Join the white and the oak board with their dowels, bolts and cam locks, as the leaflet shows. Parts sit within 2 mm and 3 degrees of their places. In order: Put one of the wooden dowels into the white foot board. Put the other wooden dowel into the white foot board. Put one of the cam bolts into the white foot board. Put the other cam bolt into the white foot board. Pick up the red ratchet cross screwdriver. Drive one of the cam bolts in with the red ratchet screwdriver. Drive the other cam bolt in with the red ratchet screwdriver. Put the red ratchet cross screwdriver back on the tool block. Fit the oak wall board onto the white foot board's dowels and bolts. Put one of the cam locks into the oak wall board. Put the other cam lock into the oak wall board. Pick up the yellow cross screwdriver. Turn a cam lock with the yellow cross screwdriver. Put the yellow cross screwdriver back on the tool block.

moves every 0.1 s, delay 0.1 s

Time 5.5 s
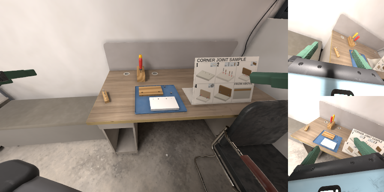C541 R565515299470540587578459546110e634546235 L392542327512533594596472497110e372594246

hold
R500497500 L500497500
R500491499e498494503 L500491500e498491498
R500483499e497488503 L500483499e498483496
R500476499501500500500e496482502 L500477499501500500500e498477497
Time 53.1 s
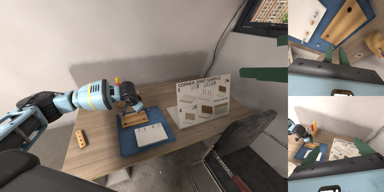C541 R566516307470540587578458546110e633551243 L491616350515593533430487570020e409564309

B522528450
B519525456
B514520465
B509513477
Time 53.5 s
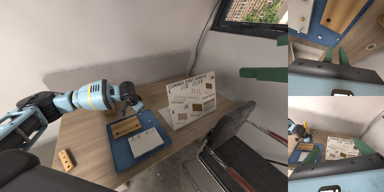C541 R566516307470540587578459546110e633551243 L491616350515593532430487571020e409564309

B504506489
hold
hold
hold
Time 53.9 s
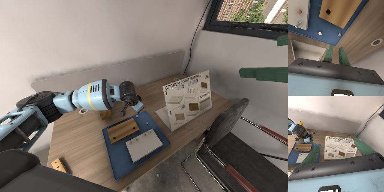C541 R566516307470540587578459546110e633551243 L491616350515593532430487570020e409564309

hold
L489493504499493498540
L477484507498485497540
L465475510498478495540
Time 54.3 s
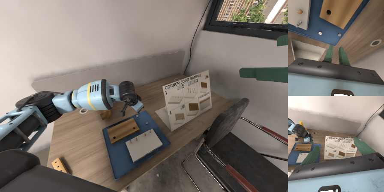C541 R566516307470540587578459546110e633551243 L489615351515593533427488568020e408563308

L456470513498472493536
L451468515497469493500
L450470514495470493500
L448473514492469494500
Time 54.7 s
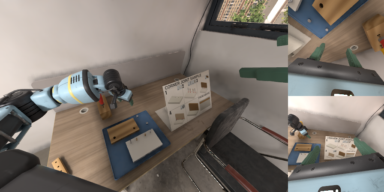C541 R566516307470540587578459546110e633551243 L471602356510594534406497534070e397559304

L447478514489469495500
L445482514486469496500
L445486513483469497500
L450489511483472498500
